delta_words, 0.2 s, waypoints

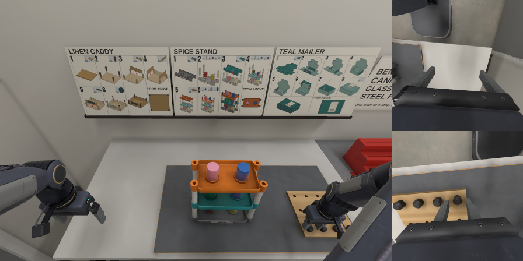R 441 733 285, -1 100 0, -100 -1 0, 40. L -347 570 243, 0 100 0, -100 0 0, 110. Base. Head 0 41. Camera 788, 0 66 75, 100 0 0

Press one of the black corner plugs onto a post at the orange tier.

R down 14 near 1 tipaway 0 B500500500 E499500
